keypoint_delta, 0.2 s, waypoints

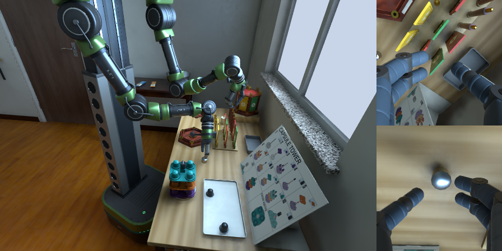R 107 658 792, 0 100 0, -2 0 100, 38, tips 0 -28 145, 12 27 147, -12 27 147. L 265 459 977, -5 99 9, 88 0 48, 28, tips 0 24 146, 12 -22 147, -12 -22 146. Base. Camera 722, 1 53 85, 100 -3 0

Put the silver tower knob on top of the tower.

R500530500500500504500500496t500500500i500500500m500500500 L499500499505500503497500499t500500500m500500501
